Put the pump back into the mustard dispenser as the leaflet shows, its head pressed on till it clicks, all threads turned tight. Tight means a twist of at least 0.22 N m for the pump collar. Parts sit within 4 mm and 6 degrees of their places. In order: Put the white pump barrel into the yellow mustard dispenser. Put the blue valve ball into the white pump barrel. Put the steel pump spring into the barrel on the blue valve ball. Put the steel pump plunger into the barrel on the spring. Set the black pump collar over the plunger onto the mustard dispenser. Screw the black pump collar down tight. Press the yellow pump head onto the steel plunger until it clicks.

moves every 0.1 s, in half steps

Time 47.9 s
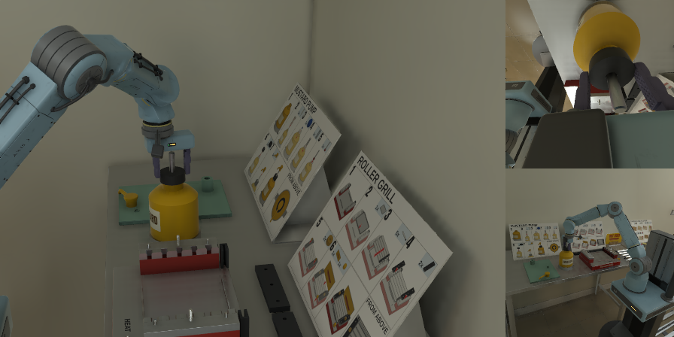C523 R453656598500600500597500524056e427573528

R499502526500602500500e482498531
R505502524500600500500e484500530
R507502523500600500500e487504529
R511502520500600500500e488504527
R514502517500600500500e488506527
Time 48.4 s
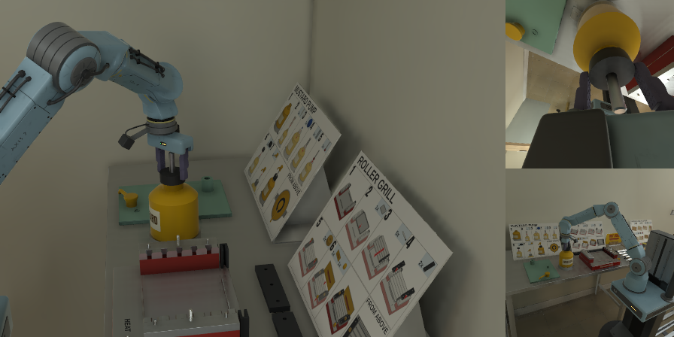C523 R454656604500600500575500433056e423573536

R518502514500602500500e489506526
R519502511500602500500e489506524
R522500505500600500500e491504520
R523500502500602500500e492504518
R521500496500602500500e491502516
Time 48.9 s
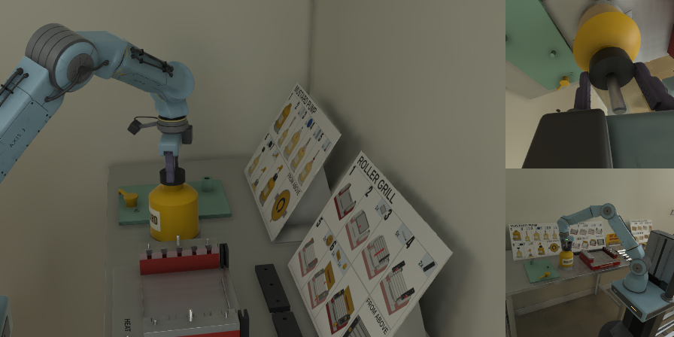C523 R461656606500600500487500401056e420575543

R520502494500600500500e490500513
R518502488500600500500e488498512
R515502485500600500500e487496510
R512502483500602500500e484494506
R509500480500602500500e482492507
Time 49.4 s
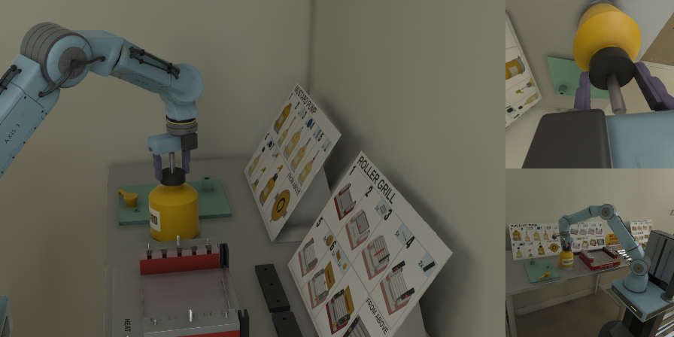C523 R466656603500600500411500454056e417574545

R504500482500588500500e482492505
R500500485500570500500e485492504
R498500490500550500500e489494504
R498500495500532500516
R498500499500516500500
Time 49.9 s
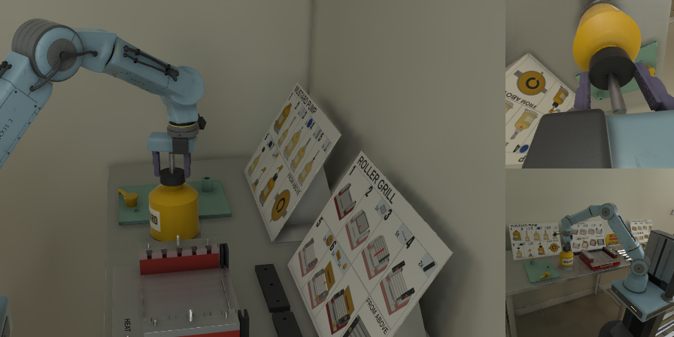C523 R467657599500600500401500512057e413572546

hold
hold
hold
R502500501499496502500
R506500501499490502500
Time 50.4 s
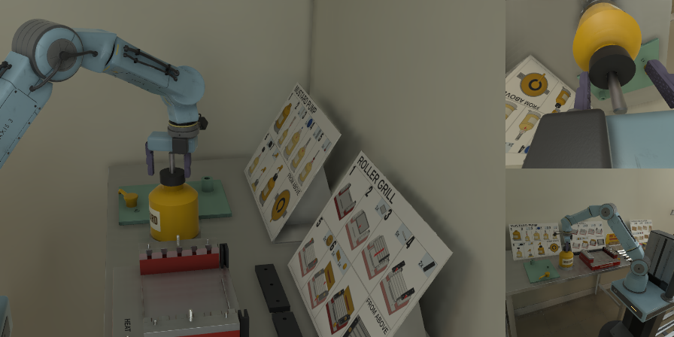C523 R467657599500600500401500513072e413572547

R508500506500474500500
R506500511500456500500
R500502520500432500500
R495502526500410500500
R488500527500400500500e519510496
